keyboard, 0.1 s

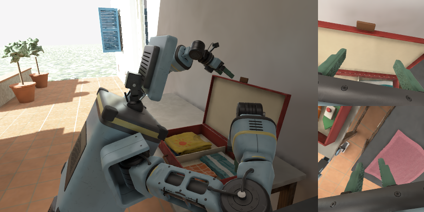R 279 439 603, 1 100 0, 92 -1 -40, 30. L 341 182 1059, 77 61 20, 24 1 -97, 98. Base. Camera 1480, -1 31 95, 100 3 0

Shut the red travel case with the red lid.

L> d3 r6 w4 q1
